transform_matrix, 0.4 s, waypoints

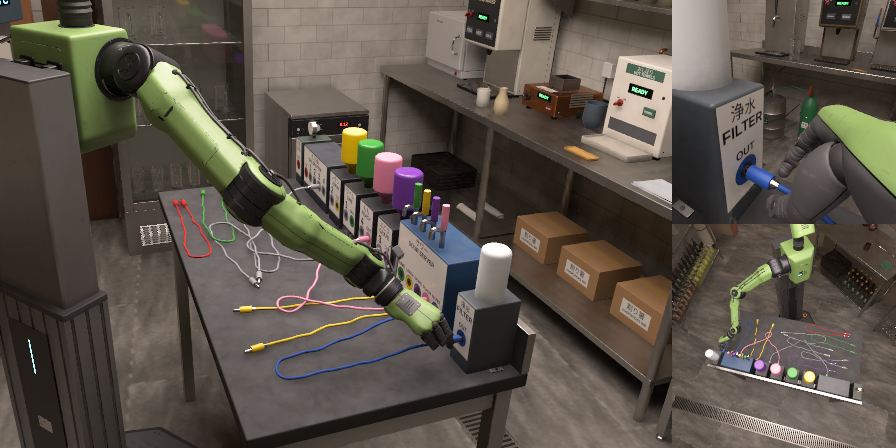R 239 -767 74, 41 -36 -84, -42 -89 18, 10, tips 15 29 124, 15 65 126, 7 43 73, -10 40 66. Base. Camera -830 -1141 845, 78 46 -42, 53 -85 4
matrix: 0.814 -0.415 0.406 0.239 -0.276 -0.892 -0.358 -0.767 0.510 0.179 -0.841 0.074; gripper: 0.010; thumb: 0.015 0.029 0.124; index: 0.015 0.065 0.126; middle: 0.007 0.043 0.073; ring: -0.010 0.040 0.066
base: 0.000 0.000 0.000

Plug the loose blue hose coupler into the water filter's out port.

matrix: 0.814 -0.416 0.405 0.239 -0.278 -0.892 -0.357 -0.767 0.509 0.179 -0.842 0.074; gripper: 0.001; thumb: 0.015 0.035 0.124; index: 0.015 0.056 0.126; middle: 0.007 0.044 0.074
